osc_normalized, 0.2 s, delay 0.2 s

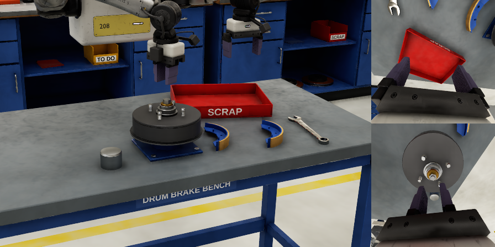R 602 -46 212, 0 0 -100, 90 44 0, 30. L 471 269 227, 0 0 -100, 0 -100 0, 94. Base. Camera 2049 -641 682, -85 39 -36, 41 91 1

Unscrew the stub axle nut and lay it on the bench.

[-0.003, 0.003, -0.034, 0.000, 0.000, 0.000, 0.37, 0.000, 0.000, 0.000, 0.000, 0.000, 0.000, -1.00, 0.000, 0.000, 0.000]
